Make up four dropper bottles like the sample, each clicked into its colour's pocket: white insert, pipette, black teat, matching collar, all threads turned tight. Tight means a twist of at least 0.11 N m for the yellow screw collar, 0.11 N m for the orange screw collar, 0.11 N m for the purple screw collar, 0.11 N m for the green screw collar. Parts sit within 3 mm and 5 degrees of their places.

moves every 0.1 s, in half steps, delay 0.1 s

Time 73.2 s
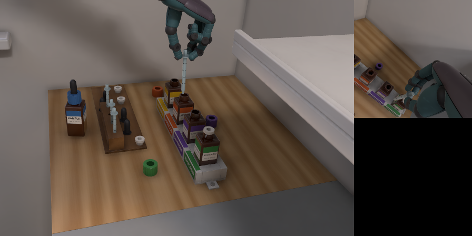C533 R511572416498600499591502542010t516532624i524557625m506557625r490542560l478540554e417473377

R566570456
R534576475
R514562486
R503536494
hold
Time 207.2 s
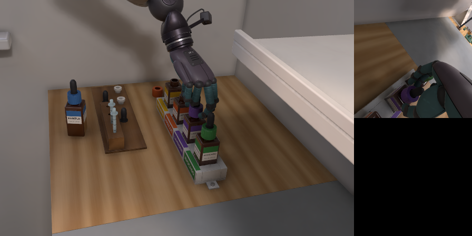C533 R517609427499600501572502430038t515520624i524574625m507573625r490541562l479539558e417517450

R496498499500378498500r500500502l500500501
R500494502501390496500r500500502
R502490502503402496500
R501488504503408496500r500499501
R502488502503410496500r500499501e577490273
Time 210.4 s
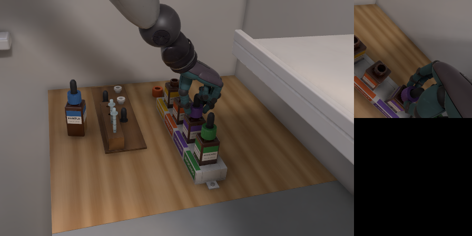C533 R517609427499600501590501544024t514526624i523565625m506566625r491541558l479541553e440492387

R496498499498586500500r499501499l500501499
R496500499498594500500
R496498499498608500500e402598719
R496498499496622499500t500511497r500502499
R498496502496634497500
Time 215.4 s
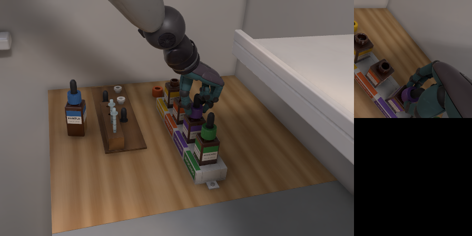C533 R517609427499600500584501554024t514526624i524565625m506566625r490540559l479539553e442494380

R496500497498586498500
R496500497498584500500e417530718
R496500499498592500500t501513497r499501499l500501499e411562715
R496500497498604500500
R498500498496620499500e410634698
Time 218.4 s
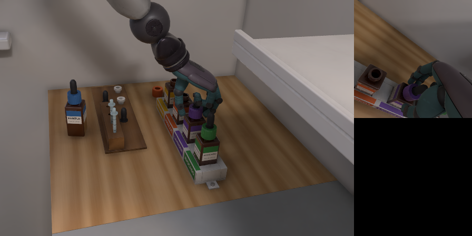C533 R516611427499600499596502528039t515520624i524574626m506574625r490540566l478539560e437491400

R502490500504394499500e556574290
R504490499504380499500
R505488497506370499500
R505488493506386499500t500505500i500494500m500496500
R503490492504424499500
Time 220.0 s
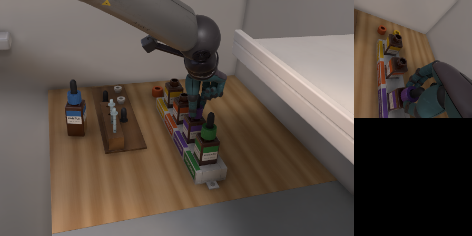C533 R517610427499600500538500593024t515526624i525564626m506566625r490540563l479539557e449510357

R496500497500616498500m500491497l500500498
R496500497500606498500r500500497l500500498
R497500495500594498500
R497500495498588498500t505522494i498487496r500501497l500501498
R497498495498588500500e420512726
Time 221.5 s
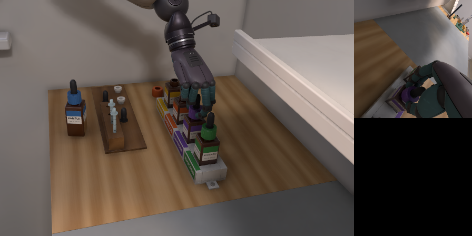C533 R518610427500600501543501410022t509527624i525563625m507567625r490542556l478542551e419527452

R490498496498600502500t515522493
Rt518522493i496489496m499487495
hold
R486498498502510502500
Rt516522493
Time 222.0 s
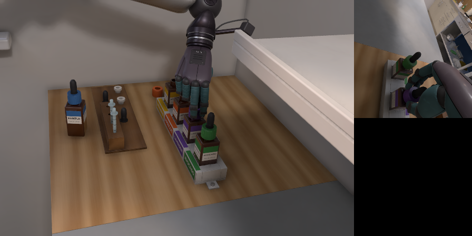C533 R519610427501600499484499401021t509528623i525560625m507569625r490543556l478542551e433538444

hold
R492498499t507512497i498494498m500494498
Rt499500500i500499500m500501500
R492496501t499498500i500502500m500503500
Rt499496500i500504500m500505500
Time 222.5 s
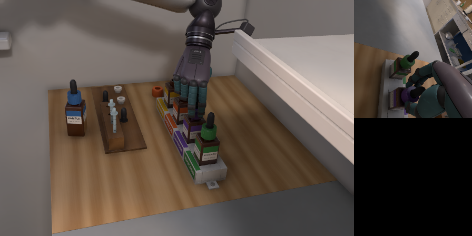C533 R518609426501600499482499402025t511526624i526563626m507568625r490543556l478542551e433538444

R494490501t501493499i500511499m500509500r500499502l500499501
R496480499t503493500i500511499m500505500r500498506l501497503
R496456499t503496500i498509499m500502500r500498506l500499504
R496426501500496500500t503499500i498502500r500498504l500499503
R491408509500486500500t502506500i498496500m500495500r500500506l501499506
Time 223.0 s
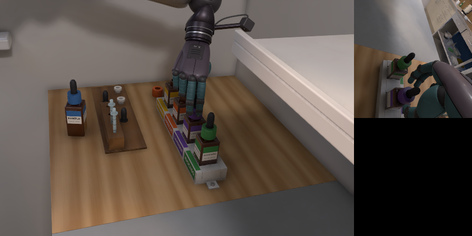C533 R517605427500600499482500402042t513518624i525576625m507575625r490541561l478540554e433536444

R481408519500474500500i499496501
R471424528500464500500i500497500m500496500
R466448535500456500500t500499500i500501500m499500500r500500501
R464468537500452500500t500504499i500497499m500497499r500500499
R463484539500450500500t500501500i500497500m500499500r500499500
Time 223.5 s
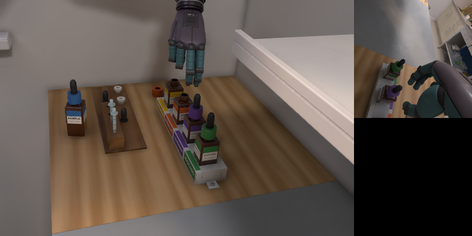C533 R513590432500600500502500400033t515523624i524572625m506570625r490540566l479539559e424525448

R463496539500450500500t501506499m500496499r500500499
R463504539500450500500t501514497i499494499m500493498r500500497l500501498e427476529
R463508539500450500500t500501500i499500500m500499500r499500500l500501500
R463510539500452500500t499495502i500501501m500503502r500500501l500500501
R463512539500452500500m500505502
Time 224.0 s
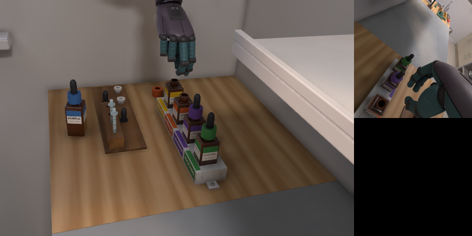C533 R506590440500600500536500407019t515532622i523567624m506565624r490540565l479539558e409518454

R466512537500452500500t500495501
R466514537500450500500
R466512537500450500500
R464514537500450500500
R463512539500450500500
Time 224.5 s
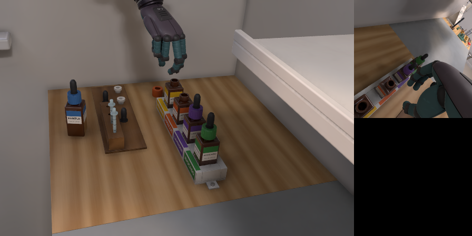C533 R499593448500600500566500425030t515525624i524569626m506569625r490540566l479539560e397512456

R464514537500450500500
R463512539500452498500
R466514537500452498500
R465512539500450500500
R466514537500450500500
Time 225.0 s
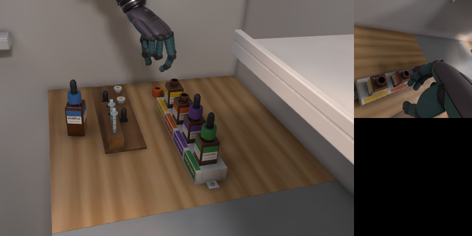C533 R492596456500600500587499451030t515525624i524569626m506569625r490540566l479539560e389505454

R466512537500450500500
R466512537502452500500
R466512537502452500500
R466514537502450500500
R466514537500450500500
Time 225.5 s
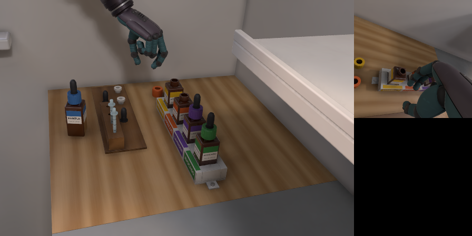C533 R485599464500600500599500483030t515525624i524569626m506569625r490540566l479539560e386498450

R464514537500450500500
R464512537500450500500
R466512537502452500500
R466512537502452500500
R466514537502452500500
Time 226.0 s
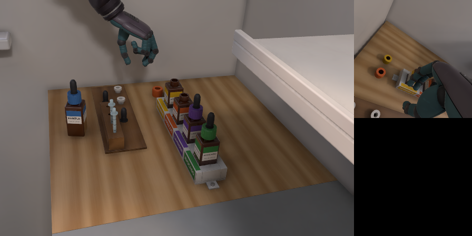C533 R478602472500600500598500518030t515525624i524569626m506569625r490540566l479539560e390490443

R466512537500450500500
R466514537500450500500
R466516537500450500500
R466522537502450500500
R466526537502450500500
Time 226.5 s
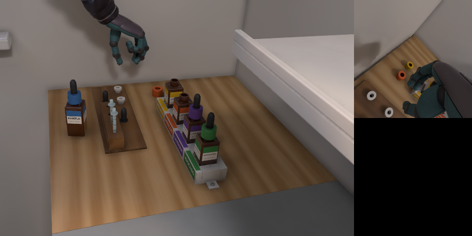C533 R472605480500600499587500550030t515525624i524569626m506569625r490540566l479539560e400486435

R465534539502452500500
R465546539502452500500
R468564535502454500500
R471584528502462502500
R480586521502472502500
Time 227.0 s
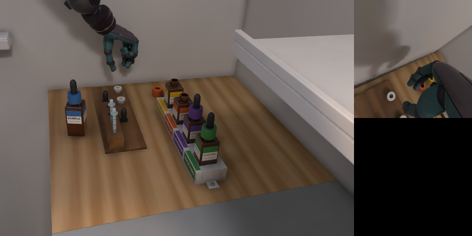C533 R465614488501600500565500576030t515525624i524569626m506569625r490540566l479539560e415488428

R488572512
R493548505502492500500
R496524499
hold
R499502496500500500500
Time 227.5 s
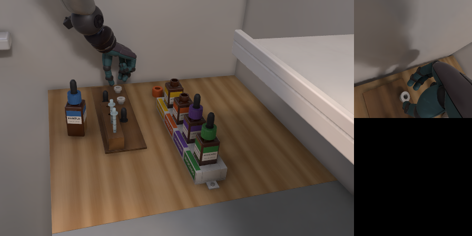C533 R463626490500600500557500582030t515525624i524569626m506569625r490540566l479539560e424497430

R500500498
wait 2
R500504498
R500510498
R501522496
R501528496t500505500i500494500m500495500
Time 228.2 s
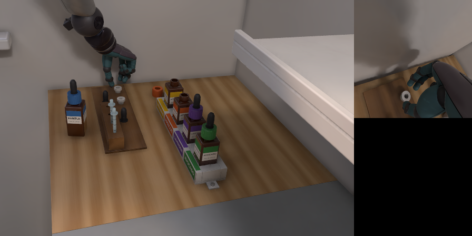C533 R463627490500600500558500582030t515525624i524569626m506569625r490540566l479539560e425498431

R501530496
R500524498t500505500i500494500m500495500
Rt500504500i500493500m500494500
Rt500504500i500494500
Rt500499500i500498500m500499500
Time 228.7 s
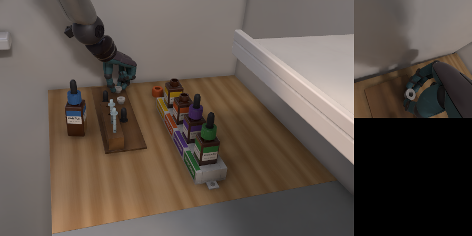C533 R463632490500600500558500582019t515529624i524563626m506564626r490540566l479539560e426502433

Rt501505499i499498499m500499499r500500499l500500499
Rt501510497i499497498m500497498r500500497l500500497
Rl501500497
Ri500495498m500496498r500500497
Ri499494499r500500497l501501497
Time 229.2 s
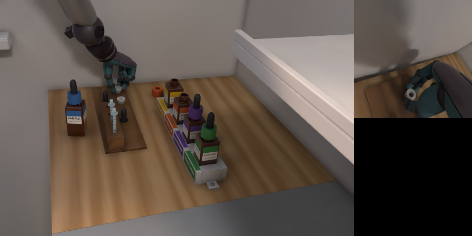C533 R463632490500600500558500582016t515530624i524561626m506562625r490540564l479539557e426502433

Rm500495499
Rr500500497
Rr500500497l500500498
hold
Rr500501497l500500498
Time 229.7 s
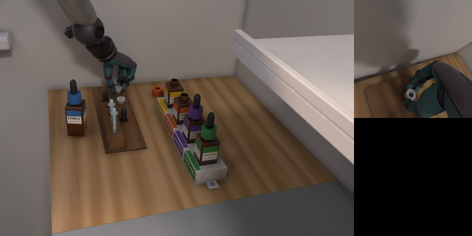C533 R463632490500600500558500582016t515530624i524560626m507562626r490540560l479540554e426502433

hold
R501500496
Rr499501499l500501499
hold
hold
R500488498r500501499l500501499
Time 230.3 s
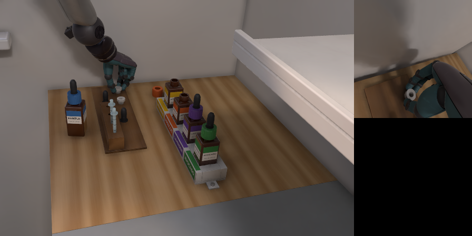C533 R463632490500600500558500582016t515530624i524560626m507561626r490542557l479541551e426502433

R500474498
R505442495
R512416488500502500500
R529394472500504500500
R543390456500508500500
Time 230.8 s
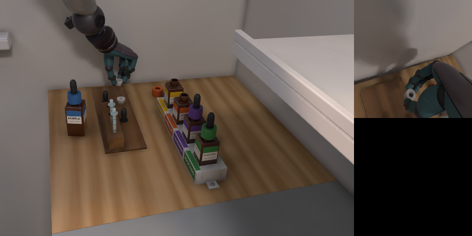C533 R465623489500600500558500581016t515530624i524560626m507562626r490542556l478542551e425497429

R564400439500510500500
R579414425500512500500
R590430415500514502500
R597438412500516502500
R600444408500516502500
